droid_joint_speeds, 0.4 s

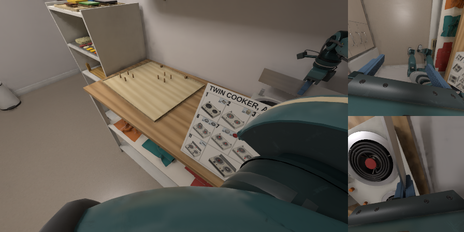R joints 60 99 -71 43 -81 83 -63, 186 -806 165, 1 -5 -100, 14 -99 5, 3. L joints -4 133 35 104 140 -101 34, 327 295 453, 0 0 -100, 0 -100 0, 110. Torso joints 453. Base. Head -34 46. Camera 95 -46 523, 58 -39 -71, -56 -83 0

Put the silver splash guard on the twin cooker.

[0.00, 0.00, 0.00, 0.01, -0.01, 0.00, 0.01, 1.00, -0.01, 0.00, 0.00, -0.01, 0.00, 0.00, -0.01, 0.00, 0.000, -0.102, -0.028, -0.015, 0.00, 0.00]
